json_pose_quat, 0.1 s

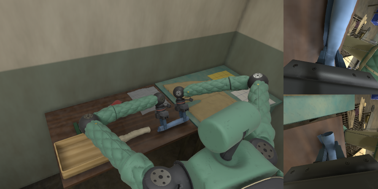R 620 -240 42, -52 -7 -85, -84 -13 53, 25. L 592 -67 41, -53 -7 -84, -83 -13 54, 25. Camera -224 486 1073, 72 -32 -62, -35 -93 7
{"right": {"position": [0.620, -0.240, 0.042], "rotation": [0.206, 0.729, -0.628, -0.181], "gripper": 0.025}, "left": {"position": [0.592, -0.067, 0.041], "rotation": [0.209, 0.727, -0.627, -0.185], "gripper": 0.025}}

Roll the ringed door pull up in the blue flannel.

{"right": {"position": [0.631, -0.238, 0.034], "rotation": [0.228, 0.722, -0.623, -0.196], "gripper": 0.016}, "left": {"position": [0.601, -0.066, 0.033], "rotation": [0.228, 0.721, -0.623, -0.200], "gripper": 0.015}}
